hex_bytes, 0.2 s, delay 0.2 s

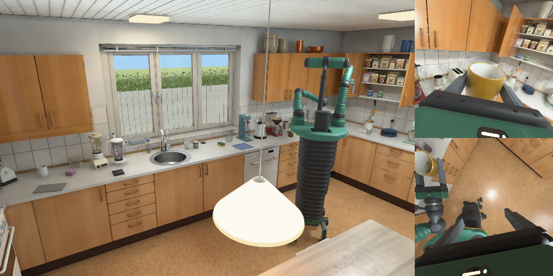R 1530 425 2951, 0 100 0, 98 0 -22, 110. L 1406 579 3206, 39 14 91, 92 0 -39, 78. Base. Camera 1161, 0 30 95, 100 1 0

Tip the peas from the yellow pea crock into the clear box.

7F87F47FB8008008000008037F77F780080080066E7D98AC815
